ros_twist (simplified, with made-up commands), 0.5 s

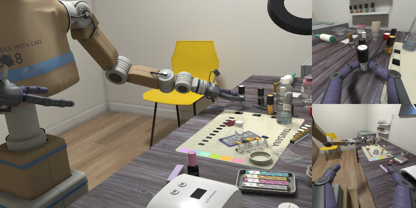R 319 -108 262, 24 92 -32, 96 -27 -7, 117, tips 0 -67 147, 0 66 147. L 493 655 38, 81 48 -34, 51 -86 0, 17, tips 0 16 145, 0 -17 146. Camera 1012 -661 496, -55 77 -31, 83 55 -9

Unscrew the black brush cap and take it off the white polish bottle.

right_twist: {linear: {x: 0.062, y: 0.039, z: 0.024}, angular: {x: 0.51, y: 0.39, z: 0.29}}
right_gripper: {position: 0.084}
right_thumb: {thumb_x: 0.000, thumb_y: 0.018, thumb_z: -0.001}
right_index: {index_x: 0.000, index_y: -0.034, index_z: 0.000}
left_twist: {linear: {x: 0.001, y: -0.171, z: 0.088}, angular: {x: 0.00, y: 0.00, z: -0.24}}
left_gripper: {position: 0.002}
left_thumb: {thumb_x: 0.000, thumb_y: 0.000, thumb_z: 0.000}
left_index: {index_x: 0.000, index_y: 0.000, index_z: 0.000}
